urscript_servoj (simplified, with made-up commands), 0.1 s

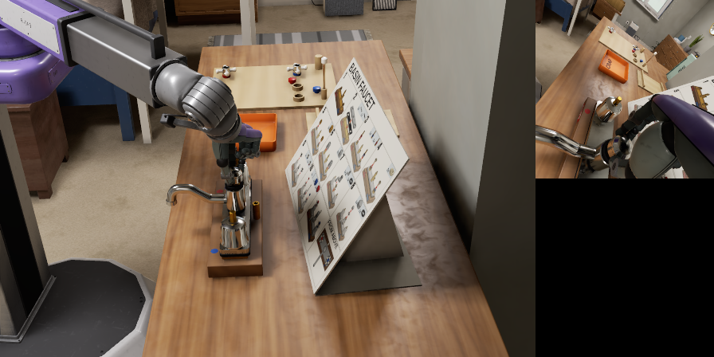R joints 41 88 254 33 -104 -114, 616 -366 136, 0 0 -100, 23 97 0, 25, tips 14 25 122, 23 64 123, 7 66 122, -8 28 64, -17 31 56. Torso joints 708. Camera 832 -1480 824, -11 84 -53, 99 11 -4
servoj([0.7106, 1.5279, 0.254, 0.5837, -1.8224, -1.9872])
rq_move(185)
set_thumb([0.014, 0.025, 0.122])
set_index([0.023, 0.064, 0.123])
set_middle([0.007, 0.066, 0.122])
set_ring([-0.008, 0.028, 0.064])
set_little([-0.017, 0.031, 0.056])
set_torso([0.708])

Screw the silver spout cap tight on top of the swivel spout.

servoj([0.7194, 1.5261, 0.242, 0.6076, -1.7629, -1.8990])
rq_move(227)
set_thumb([0.016, 0.043, 0.117])
set_index([0.022, 0.054, 0.120])
set_middle([0.007, 0.058, 0.120])
set_ring([-0.008, 0.028, 0.063])
set_little([-0.017, 0.031, 0.057])
